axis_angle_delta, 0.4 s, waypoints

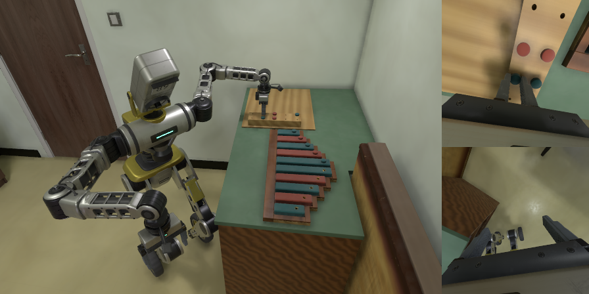R 502 -229 899, 0 0 -100, 0 -100 0, 110. L 32 623 842, 0 0 -100, 67 -74 0, 21. Base. Camera 1030 -365 1652, -66 45 -60, 61 79 -7

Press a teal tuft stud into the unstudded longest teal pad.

left position: 0.0 0.0 1.1; gripper: 0.0
base: 0.0 0.0 0.0
